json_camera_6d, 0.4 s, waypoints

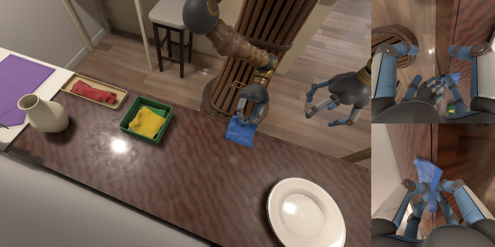R 278 -8 831, -30 93 19, 81 14 57, 7, tips 0 -13 176, 14 1 175, 1 13 175, -14 -1 175. L 538 -51 693, -9 49 87, 39 82 -42, 99, tips 0 59 179, 59 0 179, 0 -59 179, -59 0 179. Base. Camera 745, 2 -47 -88
{"right": {"position": [0.278, -0.008, 0.831], "rotation": [-0.510, -0.326, 0.796, 0.806, 0.144, 0.575], "gripper": 0.007, "thumb": [0.000, -0.013, 0.176], "index": [0.014, 0.001, 0.175], "middle": [0.001, 0.013, 0.175], "ring": [-0.014, -0.001, 0.175]}, "left": {"position": [0.538, -0.051, 0.693], "rotation": [0.915, -0.304, 0.264, 0.393, 0.817, -0.421], "gripper": 0.099, "thumb": [0.000, 0.059, 0.179], "index": [0.059, 0.000, 0.179], "middle": [0.000, -0.059, 0.179], "ring": [-0.059, 0.000, 0.179]}, "base": [0.000, 0.000, 0.000]}

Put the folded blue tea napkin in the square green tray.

{"right": {"position": [0.250, -0.029, 0.738], "rotation": [-0.449, -0.535, 0.716, 0.866, -0.062, 0.496], "gripper": 0.000, "thumb": [0.000, -0.010, 0.174], "index": [0.008, 0.000, 0.172], "middle": [0.000, 0.008, 0.173], "ring": [-0.011, 0.000, 0.173]}, "left": {"position": [0.538, -0.051, 0.693], "rotation": [0.915, -0.304, 0.265, 0.393, 0.817, -0.421], "gripper": 0.099, "thumb": [0.000, 0.059, 0.179], "index": [0.060, 0.000, 0.179], "middle": [0.000, -0.060, 0.179], "ring": [-0.059, 0.000, 0.179]}, "base": [0.000, 0.000, 0.000]}
